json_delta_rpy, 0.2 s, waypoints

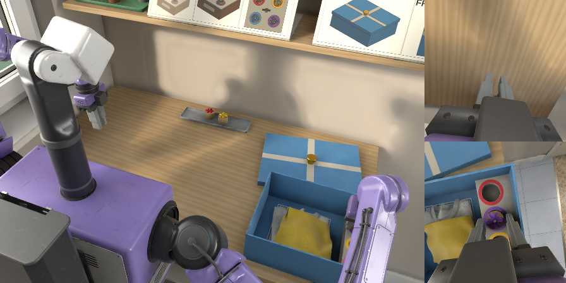R 349 -555 89, 37 0 -93, 0 -100 0, 42. L 439 257 112, 1 -9 -100, -100 0 -1, 16. Base. Camera -329 -423 841, 72 28 -64, 37 -93 1

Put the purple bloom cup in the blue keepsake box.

{"right": {"position": {"x": -23.4, "y": -0.8, "z": 2.9}, "rotation": {"roll": 0.2, "pitch": 0.5, "yaw": 0.0}}, "left": {"position": {"x": -0.1, "y": 0.0, "z": -0.2}}, "base": {"forward": -0.1, "left": 0.0, "turn_left": 0.0}}
